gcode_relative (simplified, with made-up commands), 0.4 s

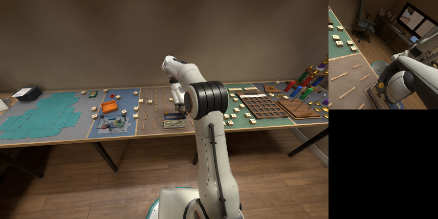R 588 57 879, 1 -1 -100, -86 -52 0, 14, tips 20 46 176, 33 81 178, 8 82 177, -15 61 79, -31 60 72. Base. Camera 24 160 1433, 72 2 -69, 3 -100 0

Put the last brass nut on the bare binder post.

G91 G1 X-0.8 Y-0.6 Z0.5 A-0.1 B-0.2 C-5.6 S18.0
M100 (thumb) -3.3 -17.9 4.2
M100 (index) 1.7 10.4 3.0
M100 (middle) 0.1 6.2 2.1
